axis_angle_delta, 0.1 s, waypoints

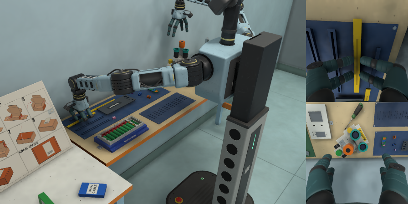R 511 -256 317, 0 0 -100, 0 100 0, 112, tips 19 -66 131, 19 66 131, -19 66 131, -19 -66 131. L 553 447 2, 0 0 -100, 100 4 0, 10, tips 18 13 109, 19 -13 109, -19 -14 109, -19 13 109. Base. Camera -564 1216 901, 56 -66 -51, -75 -66 3

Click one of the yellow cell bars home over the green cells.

right position: 0.0 0.0 0.0; rotation: -0.99 0.03 -0.10 0.1
left position: 0.0 0.0 0.0; rotation: 0.54 -0.74 0.40 0.2; gripper: 0.3; thumb: 0.0 -0.5 0.0; index: 0.0 0.5 0.0; middle: 0.0 0.5 0.0; ring: 0.0 -0.5 0.0
base: 0.0 0.0 0.0
